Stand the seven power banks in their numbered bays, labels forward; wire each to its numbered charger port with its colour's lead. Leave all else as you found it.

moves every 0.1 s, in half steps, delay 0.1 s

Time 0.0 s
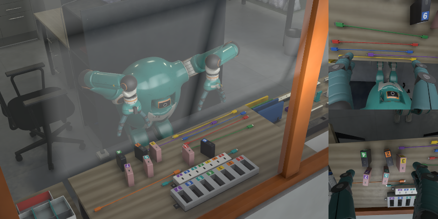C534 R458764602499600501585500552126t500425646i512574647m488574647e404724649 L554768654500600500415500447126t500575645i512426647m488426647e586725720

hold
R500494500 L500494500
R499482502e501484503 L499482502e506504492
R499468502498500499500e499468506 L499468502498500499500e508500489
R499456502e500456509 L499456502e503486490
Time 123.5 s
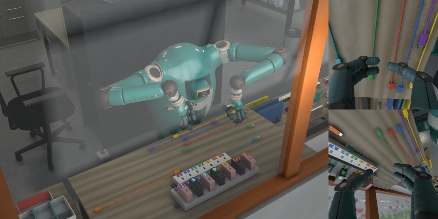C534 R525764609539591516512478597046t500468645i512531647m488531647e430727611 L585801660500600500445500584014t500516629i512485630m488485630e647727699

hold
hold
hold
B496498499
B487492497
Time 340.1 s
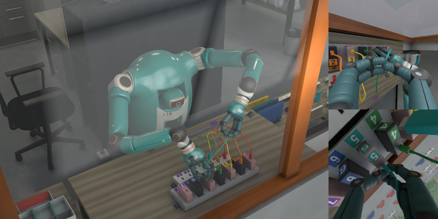C534 R539789544550583475586448499000t500502640i512516648m488495640e444768578 L559749562457571444434433465000t500507630i512496631m488497630e602713667

R504528500
hold
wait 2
R506526501502500505500
R506522501
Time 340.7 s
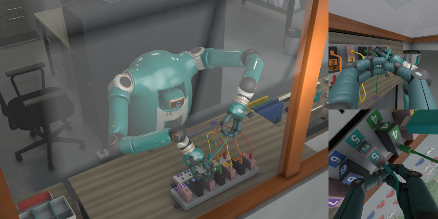C534 R538789544549583475586449499000t500503639i512517648m488494640e443768578 L559749562457571444434433465000t500507630i512496631m488497630e602713666

R508518502501500507500
R508514502
R508510502499500506500t500524481i500463480m500486490
R505504503t500514490i500471486m500495496
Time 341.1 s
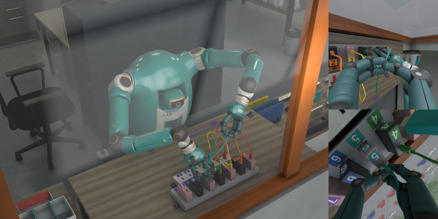C534 R539789544547585475588452500000t500503640i512517648m488494640e445767578 L559749562457571444434433465000t500507630i512496631m488497630e602713666

R505500503t500492501i500490495m500513504
R506500501t500477505i500504498m500526506
R504498502t500474506i500507499m500528507
Rt500478506i500508499m500532507
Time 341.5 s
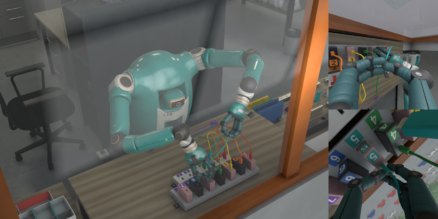C534 R540789544546585475588452500000t500495640i512517646m488501641e446767578 L560749561457571444434433465000t500507630i512496631m488497630e602713667

R499498502i500505500m500516503
R497500501t500490502i500501500m500503500
R497496501t500490503
R496488507t500490503m500497500
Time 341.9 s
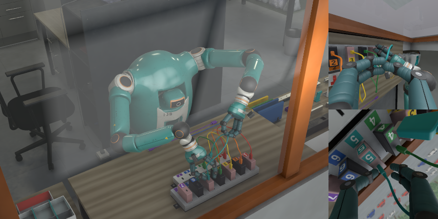C534 R539787544546585475588452500027t500479644i512523646m488524647e446766577 L560749562457571444434433465000t500507630i512496631m488497630e602713667

R495476513t500494501i500504500m500502500 L500500500501498503500
R489470521500498500500t500499499 L497500501504496504500
R485470530499496502500 L493502501509492509500
R479472532499492502500 L486502502514484516500
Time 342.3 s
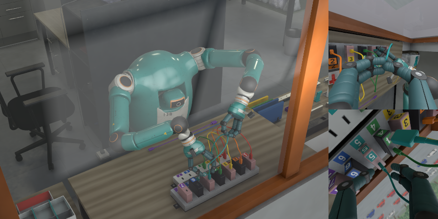C534 R538782548546585475588453501036t500472646i512525646m488525647e445764577 L559749562457571444437432463000t500507630i512496631m488497630e602713667

R476474530498486504500t500496500i500504500m500505500 L483502503520478523500
R469478525496480504500t500495500i500505500m500505500 L478500504526472529500
R470478520494476504500m500505500 L475500505530468533500
R467482512493470505500 L470502505532464539500
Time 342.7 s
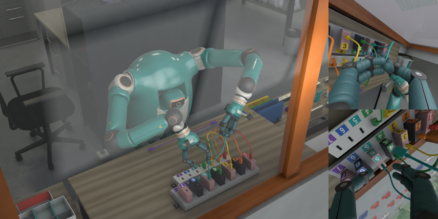C534 R532776554547585478588455513043t500469645i512529646m488529647e440762576 L555748563453571448459430441000t500507630i512496631m488497630e600712665

R467486503493466505500m500501500 L470504505534462539500
R467484499493464505500 L470502505536462540500e491488495
R467484499492464507500 L470498505536462540500
R467484499492464507500 L470500507536460540500
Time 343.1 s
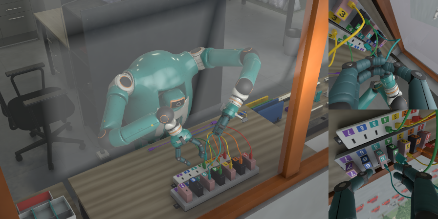C534 R524772555548586485583460538046t500468645i512531646m488531647e433759576 L548749564446569452500442418000t500507630i512496631m488497630e598710664

R469484500492464507500 L470502507534460539500
R467484499492464507500 L470500505536462540500
R467484499491466504500 L472500506535462542500
R467486499491464504500 L470502507533462541500
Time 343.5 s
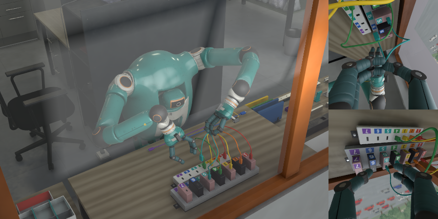C534 R516768556547588493569467564046t500468645i512531646m488531647e427755576 L540748565439563452543476413000t500507630i512496631m488497630e598708664

R469484500492464507500 L470502507534462539500
R470484501492468507500 L472500506533464537500
R473486500493470505500 L475502505530468533500
R478490500494474504500 L479502505526474529500
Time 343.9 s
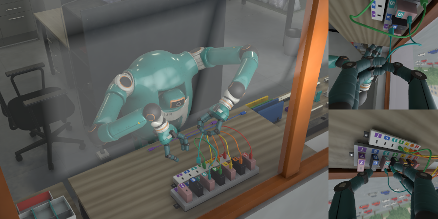C534 R510764556545589499554474580046t500468645i512531646m488531647e424752576 L535748567436558450566508425000t500507630i512496631m488497630e598707665

R482492500496482504500 L485502504518480522500
R489496499498488504500 L489500504512486515500
R494498499499492502500 L493500501507492508500
L496500500503496504500
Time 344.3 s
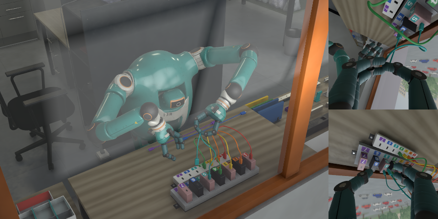C534 R507763556542591503543477587046t500468645i512531646m488531647e423750576 L532748567434555448573528438000t500507630i512496631m488497630e597705666

hold
R500500500
hold
hold
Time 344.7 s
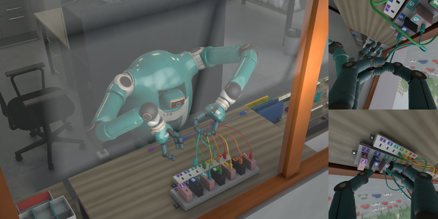C534 R506763556542591502543478587046t500468645i512531646m488531647e423750576 L531748567434554448573529438000t500507630i512496631m488497630e597705666

hold
hold
R504502500498496499500
R512506499497492496500
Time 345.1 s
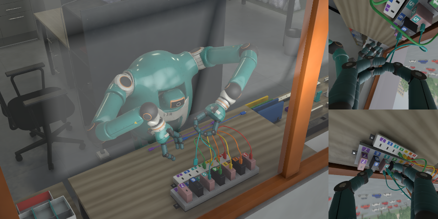C534 R507763556542591502543478588046t500468645i512531646m488531647e423750576 L531748567434554448573528438000t500507630i512496631m488497630e597705666

R522512496496488496500
R532516494493482492500
R540520496491480491500
R543524495493480492500
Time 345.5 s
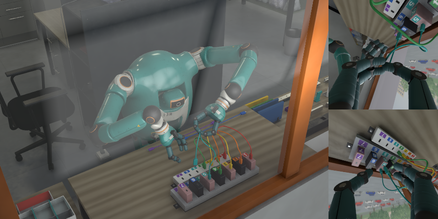C534 R514766555547588504530480593046t500468645i512531646m488531647e427753576 L531748567434554448573528438000t500507630i512496631m488497630e597705666

R546526498494484495500
R544526502497492496500
R540524505
R533520505
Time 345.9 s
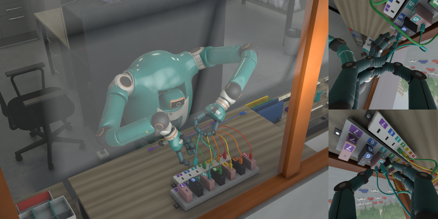C534 R523772555549587506521482596046t500468645i512531646m488531647e433757575 L531748567434554448573528438000t500507630i512496631m488497630e597705666

R524514505498500499500
R514510503
R506504501
hold
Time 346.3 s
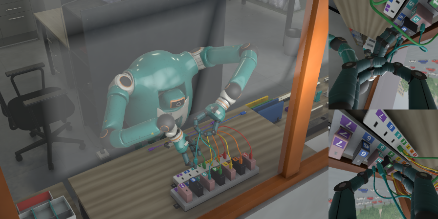C534 R527774556549587505521482596046t500468645i512531646m488531647e436758575 L531748567434554448573528438000t500507630i512496631m488497630e597705666

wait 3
R498500499t500508500i500492500m500492500
R496500498500502500500t500512500i500488500m500488500
Rt500512500i500488500m500488500
R499498497t500505499i500496499m500496499
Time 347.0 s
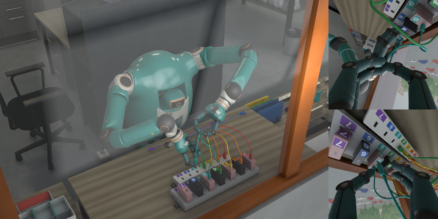C534 R526774556549587505522482596030t500476645i512523646m488523647e435758575 L531748567434554448573528438000t500507630i512496631m488497630e597705666

Rt500515494i500488496m500488496
Rt500504500i500496500m500495500
Ri500498501m500497501
Rt500498503i500500502m500499502
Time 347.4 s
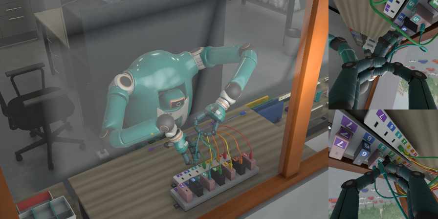C534 R526774555549587505522482596011t500486643i512515645m488514645e436758575 L531748567434554448573528438000t500507630i512496631m488497630e597705666

Rt500502502i500497501m500497501
Rm500495500
Rt500505500i500495500m500495500
Rt500506500i500495500m500495500
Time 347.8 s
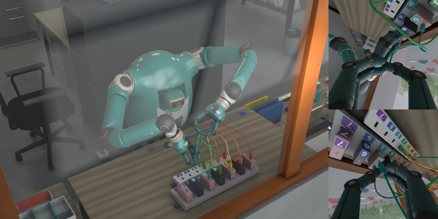C534 R526774555549587505522482596010t500486646i512514647m488512647e436758575 L531748567434554448573528438000t500507630i512496631m488497630e597705666

Rt500506500i500495500m500495500
Rt500501500i500499500m500495500
Rt500511494i500491496m500492496
Rt500525484i500479489m500482490
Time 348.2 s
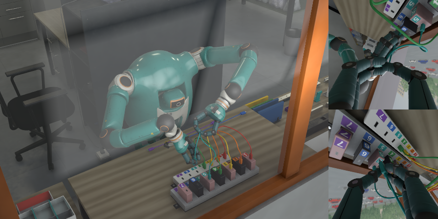C534 R526774555549587505522482596002t500490646i512511647m488507647e436758575 L531748567434554448573528438000t500507630i512496631m488497630e597705666

Rt500536473i500469482m500474483
Rt500535474i500467480m500477486
Ri500468481m500479486
hold
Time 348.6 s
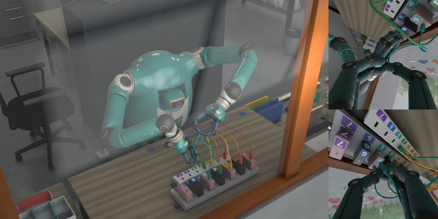C534 R526774555549587505522482596000t500495643i512511647m488498642e436758575 L531748567434554448573528438000t500507630i512496631m488497630e597705666

hold
Lt500490493i500508495m500507495
Lt500502497i500496498m500495498
Lt500515500i500483500m500482500
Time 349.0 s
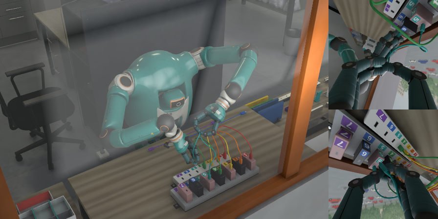C534 R526774555549587505522482596000t500496643i512512647m488498642e436758575 L531748567434554448573528438000t500507630i512496631m488497630e597705666

Lt500521502i500478501m500477501
Li500481502
hold
hold
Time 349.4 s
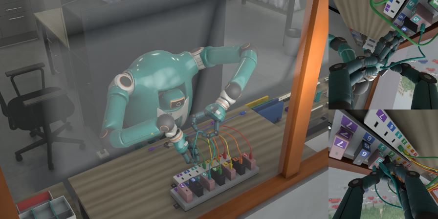C534 R526774555549587505522482596000t500496643i512512647m488498642e436758575 L531748567434554448573528438029t500524631i512478631m488478631e597705666

Lt500501500m500499500
Lt500500499
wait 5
L502500501
L502498501
